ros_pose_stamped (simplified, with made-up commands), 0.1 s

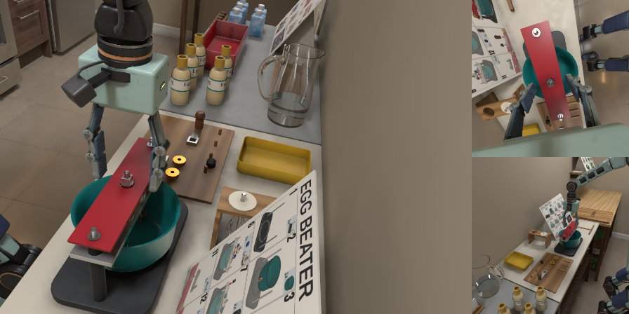R 501 -21 999, 0 0 -100, -100 2 0, 74. Base. Camera 672 -449 1380, -3 81 -59, 98 15 15
pose: {position: {x: 0.5010, y: -0.0209, z: 0.9991}, orientation: {x: 0.701, y: -0.713, z: 0.001, w: 0.002}}
gripper: {position: 0.0738}
base: {forward: 0.0000, left: 0.0000, turn_left: 0.000}

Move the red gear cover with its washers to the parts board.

pose: {position: {x: 0.5007, y: -0.0195, z: 0.9851}, orientation: {x: 0.702, y: -0.713, z: 0.002, w: 0.001}}
gripper: {position: 0.0649}
base: {forward: 0.0001, left: 0.0000, turn_left: 0.000}
